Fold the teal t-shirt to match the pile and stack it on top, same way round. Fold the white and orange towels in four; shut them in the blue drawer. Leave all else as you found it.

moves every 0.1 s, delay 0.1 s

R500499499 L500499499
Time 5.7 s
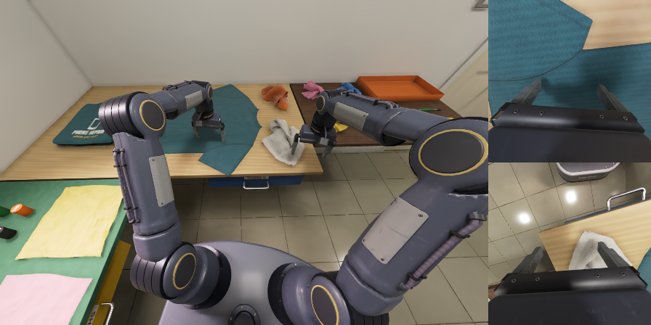C553 R569627359500600500401500516110e581542286 L466637393500600500401500516110e450553320 E509552

E510499
E534495
E569490
E602485
E623482
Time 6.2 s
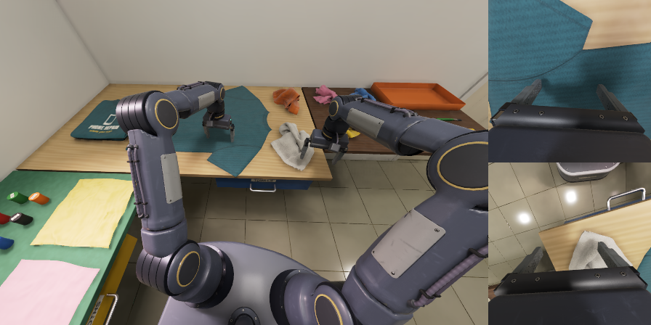C552 R582627351500600500404500526110e586542277 L483638396500600500404500526110e460554326 E516551

E627482
E613484
E584488
hold
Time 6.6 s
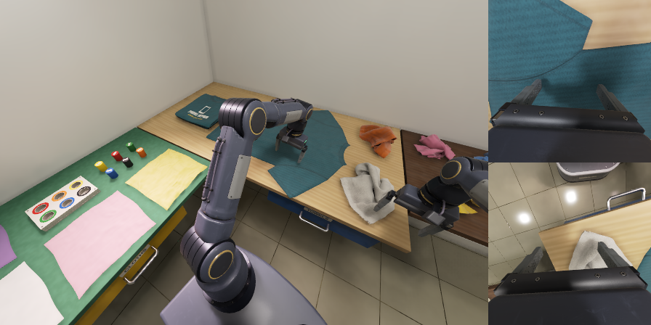C547 R631628299500600500428500570110e598544232 L566639386500600500428500570110e511555336 E545547

hold
hold
hold
hold
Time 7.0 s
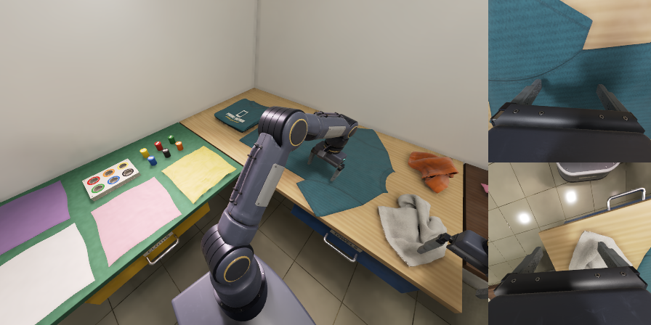C546 R640628277500600500441500581110e596544217 L591639373500600500441500581110e528555333 E554546

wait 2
R499498499 L499498499
R499494499e501495501 L499494499e501495500
R500487500e501488501 L500487499e501488501
R500480500e501481501 L500479500e501482501
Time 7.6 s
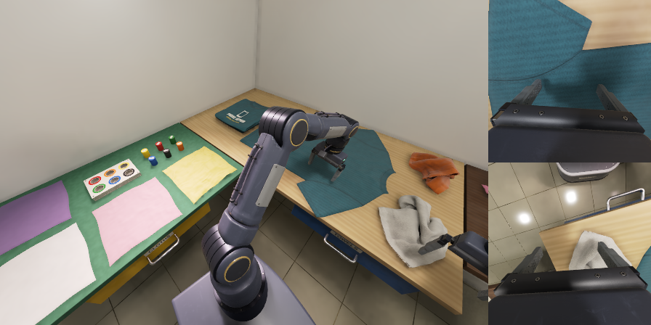C546 R640628276500600500441500581110e596545216 L591639373500600500441500581110e528556333 E554546

R499475499e500479501 L499475500e501479500
R499471499e499477500 L499471500e500477499
R499474499e500478500 L499474499e501478500
R500477499e501479501 L500477499e501479501
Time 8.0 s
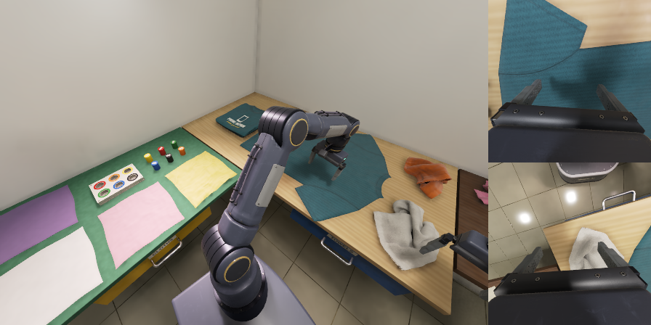C546 R640627276500600500441500581110e596545216 L591637373500600500441500581110e528556333 E554546

R500479499e501479501 L500479499e502480501
R500477500e501479501 L500477499e501479500
R499477500e501479501 L499477499e501479500
R499479499e501480501 L499478499e501480501
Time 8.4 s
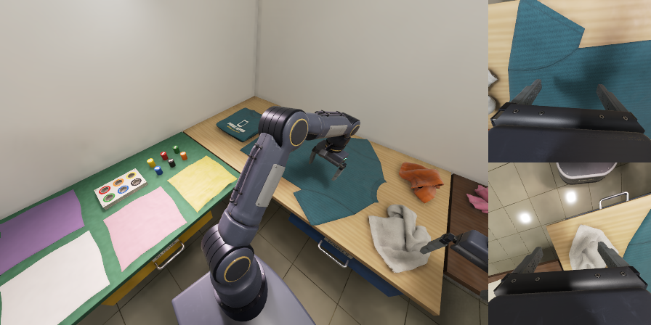C546 R640627276500600500441500581110e596545216 L591637373500600500441500581110e528556333 E554546

R499479499e501479501 L499479500e501480501
R499478499e501479501 L499479500e501480501
R499478499e501479501 L499478499e502479500
R499481499e501480502 L499480499e502480501
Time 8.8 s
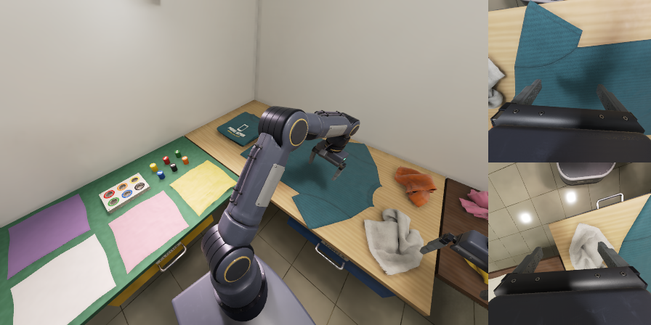C546 R640627276500600500441500581110e596545216 L591638373500600500441500581110e528556333 E554546

R500485499e502481503 L500484499e502481502
R500492500e502489503 Le502490502
hold
R499500499
